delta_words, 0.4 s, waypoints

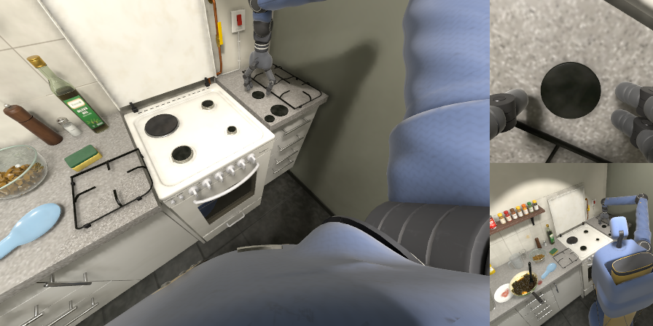R 72 475 811, 0 100 0, -86 0 50, 85, tips 0 -55 177, 15 53 178, -15 53 178. Base. Camera 513, 0 82 57, 100 0 0

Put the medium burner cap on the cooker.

R down 20 tipaway 0 open 1t500501500i500500500m500500500 B500500500
